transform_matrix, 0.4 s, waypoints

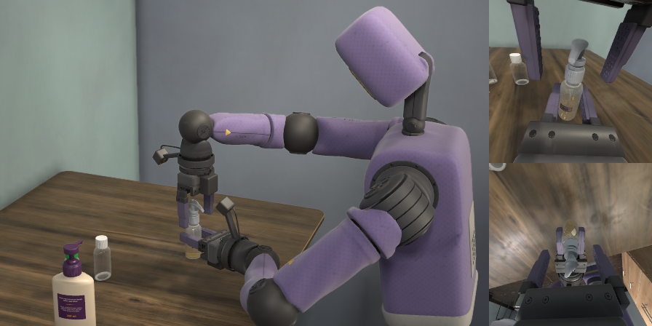R 464 -9 128, -1 0 -100, -26 -97 0, 68. L 474 -13 81, 93 -37 0, -37 -93 0, 29. Camera -72 1326 781, 29 -89 -35, -95 -32 2
right matrix: 0.965 -0.261 -0.007 0.464 -0.261 -0.965 -0.001 -0.009 -0.006 0.003 -1.000 0.128; gripper: 0.068
left matrix: -0.001 -0.373 0.928 0.474 0.001 -0.928 -0.373 -0.013 1.000 0.001 0.001 0.081; gripper: 0.029

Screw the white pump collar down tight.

right matrix: 0.843 0.538 -0.002 0.464 0.538 -0.843 -0.003 -0.008 -0.003 0.002 -1.000 0.127
left matrix: -0.003 -0.373 0.928 0.474 0.001 -0.928 -0.373 -0.013 1.000 0.000 0.003 0.081; gripper: 0.023
